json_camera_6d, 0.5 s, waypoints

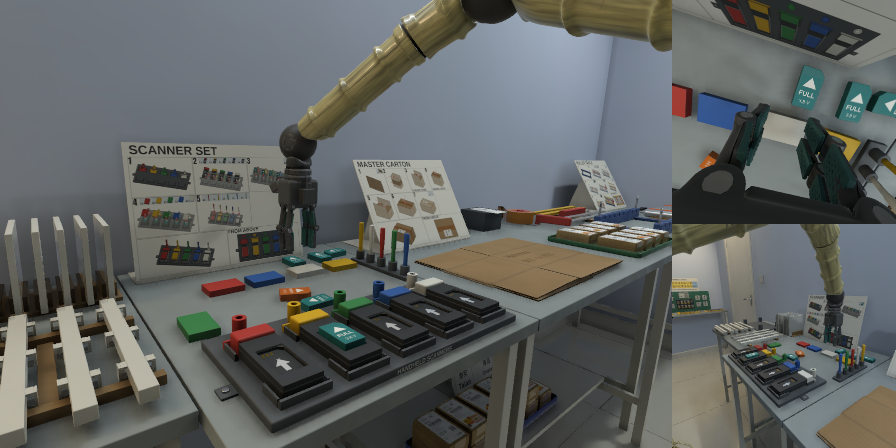R -92 41 947, -2 98 18, 80 -9 60, 48. Base. Camera 297, 2 -98 -19
{"arm": {"position": [-0.092, 0.041, 0.947], "rotation": [-0.603, -0.154, 0.783, 0.797, -0.090, 0.597], "gripper": 0.048}, "base": [0.000, 0.000, 0.000]}

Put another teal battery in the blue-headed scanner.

{"arm": {"position": [-0.108, 0.054, 1.006], "rotation": [-0.604, -0.164, 0.780, 0.797, -0.092, 0.597], "gripper": 0.048}, "base": [0.000, 0.000, 0.000]}
